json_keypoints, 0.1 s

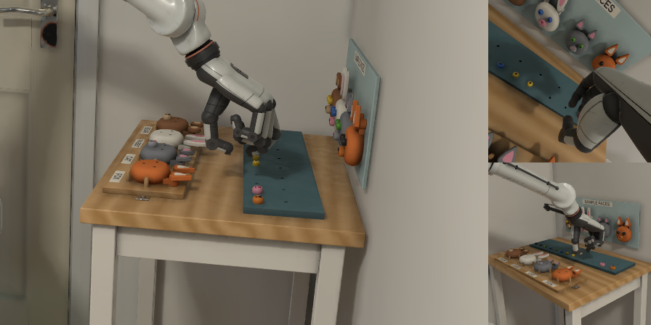R 591 -263 48, -1 1 -100, 92 -39 -1, 9, tips 24 45 155, 25 89 157, 8 62 105, -14 57 94, -30 55 85. Base. Camera -7 -1598 460, 40 87 -28, 92 -39 8
{"arm": {"points": [591.5, -264.1, 167.8, 577.1, -256.9, 48.0, 604.0, -268.2, 47.7], "thumb": [24.3, 44.9, 154.6], "index": [25.2, 88.7, 156.6], "middle": [8.4, 61.9, 105.4], "ring": [-14.1, 57.0, 93.7], "little": [-30.4, 55.1, 84.8]}, "base": [0.0, 0.0, 0.000]}

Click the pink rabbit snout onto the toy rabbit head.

{"arm": {"points": [594.0, -310.1, 159.3, 580.4, -304.1, 39.4, 606.7, -315.4, 39.2], "thumb": [24.3, 45.0, 154.6], "index": [24.9, 88.0, 156.4], "middle": [8.8, 61.8, 105.1], "ring": [-14.2, 57.5, 93.4], "little": [-29.5, 55.8, 84.5]}}
